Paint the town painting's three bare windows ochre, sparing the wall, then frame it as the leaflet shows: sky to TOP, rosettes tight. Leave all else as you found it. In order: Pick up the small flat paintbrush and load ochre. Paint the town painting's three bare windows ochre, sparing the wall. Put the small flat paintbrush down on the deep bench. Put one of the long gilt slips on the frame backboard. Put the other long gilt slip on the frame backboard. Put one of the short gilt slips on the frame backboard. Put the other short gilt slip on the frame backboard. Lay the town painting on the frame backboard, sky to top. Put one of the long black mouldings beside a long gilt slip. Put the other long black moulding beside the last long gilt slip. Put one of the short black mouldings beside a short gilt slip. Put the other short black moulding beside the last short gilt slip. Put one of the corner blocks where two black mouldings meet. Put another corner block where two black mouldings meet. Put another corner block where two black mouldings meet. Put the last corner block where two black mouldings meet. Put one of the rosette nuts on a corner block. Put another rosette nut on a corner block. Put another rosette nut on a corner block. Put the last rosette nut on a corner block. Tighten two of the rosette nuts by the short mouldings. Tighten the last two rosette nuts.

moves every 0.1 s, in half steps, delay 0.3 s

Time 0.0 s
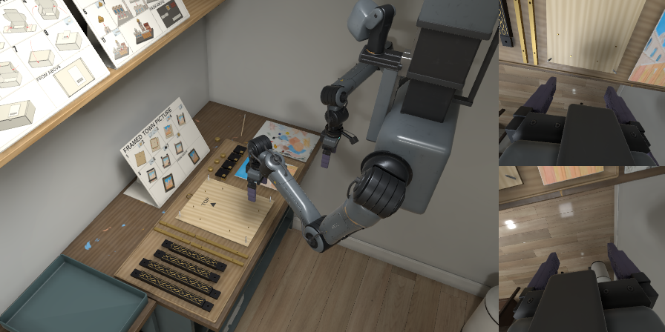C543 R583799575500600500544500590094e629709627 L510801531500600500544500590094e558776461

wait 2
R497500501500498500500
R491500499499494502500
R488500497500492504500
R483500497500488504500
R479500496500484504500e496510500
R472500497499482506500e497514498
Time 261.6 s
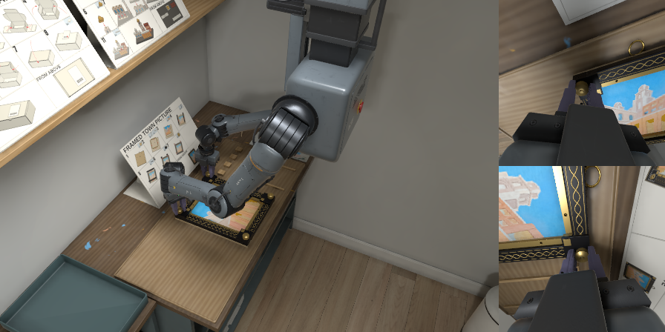C543 R458837591500600500416500555025e541754587 L432837538500600500593500537025e480751475

R500500500500606500500 L498500501500608500500
R500500500501606502500 L498500501500610500500
R500500500501606502500 L498500501500610500500
R500500500500606500500 L498500501501608502500
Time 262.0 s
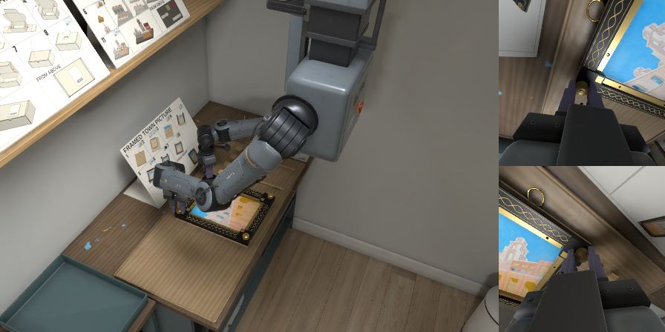C543 R458837591500600500474500596025e543756582 L432837538500600500594500466025e472747474

R500500500500606500500 L498500501501608502500
R500500500500606500500 L498500501500608500500
R499500498500606500500 L498500501500608500500
R499500498500606500500e486494479 L498500499501608502500
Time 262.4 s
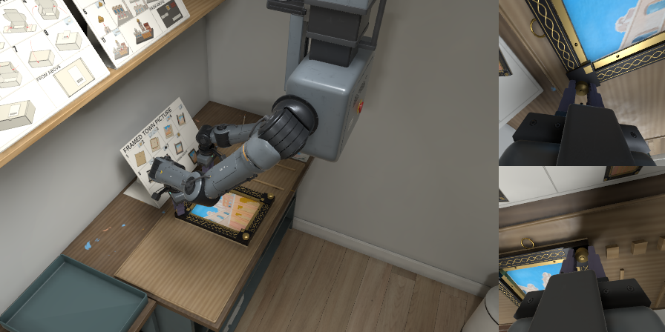C543 R458837591500600500553500585025e543756575 L432837538500600500539500408025e465741475

R499500498500606500500e494498491 L498500499501610502500
R499500498500606500500e500500500 L498500499500610500500
R499500498500606500500e502500501 L498500499500608500500
R499500498500606500500e500500500 L498500499501608502500
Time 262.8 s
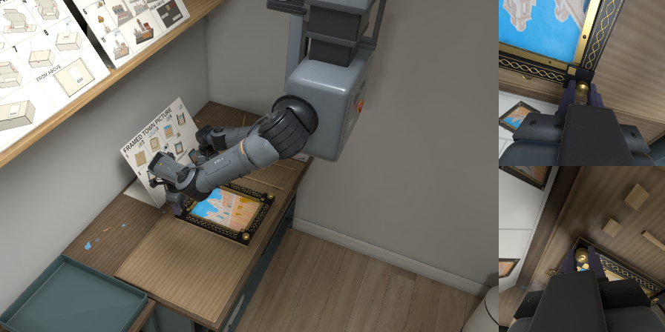C543 R458837591500600500600500508025e540755570 L432837538500600500449500414025e458734477

R499500498500606500500e500500500 L498500499501610502500
R499500498500600500500e501500502 L498500499500602500500
R499500498500562500500 L498500499500562500500
R499500498500520500500
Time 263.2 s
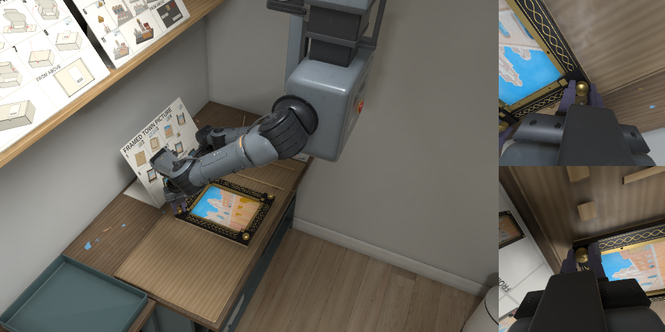C543 R458837591500600500573500432025e540755570 L432837538500600500402500480025e454729479

L498500499498504501500
R498500499500500500500
hold
R498500499500500500511 L498500499501500502511
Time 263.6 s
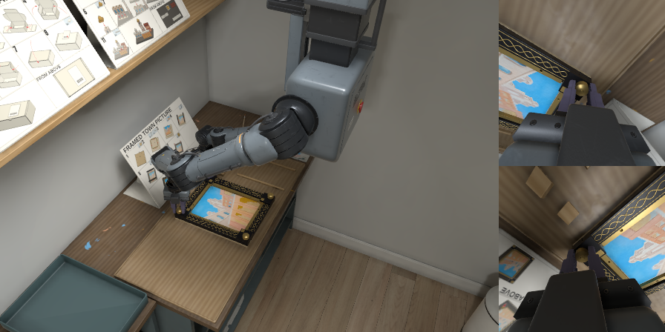C543 R458837591500600500552500415025e540755570 L432837538500600500400500507025e453727480

hold
L498500499500500500500
hold
hold
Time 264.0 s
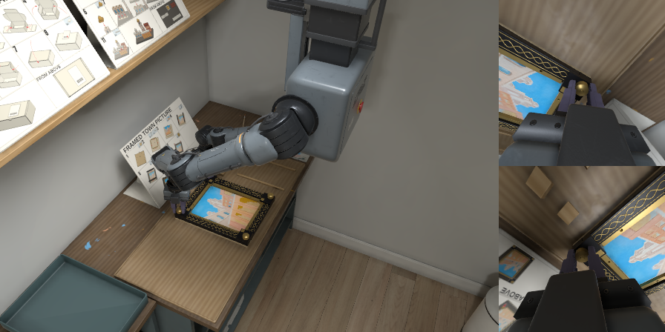C543 R458837591500600500552500414025e540755570 L432837538500600500400500508025e453727480

hold
R502500501500492500500 L501500502500492500500
R501500502500454500500 L500500500500454500500
R500500500500414500500 L502500499500414500500
